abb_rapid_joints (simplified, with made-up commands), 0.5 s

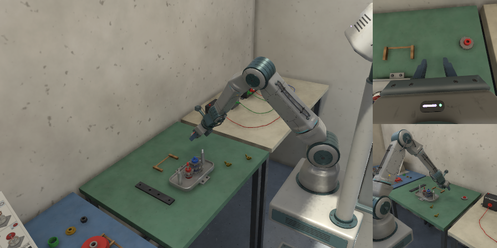R joints -17 37 -23 111 119 13 68, 678 -3 103, 64 1 -77, 2 -100 0, 41. Torso joints 559. Base. Camera -165 1069 970, 55 -66 -50, -79 -60 -7
MoveAbsJ [-17.4,36.5,-22.9,111.2,118.5,13.2,67.7], v10, fine, tool0;
g_MoveTo 41.5;
Set_torso [559.4];
Set_base [0.0,0.0,0.0];

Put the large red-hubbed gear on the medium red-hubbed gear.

MoveAbsJ [0.1,45.6,-11.8,95.1,103.0,6.5,82.1], v300, fine, tool0;
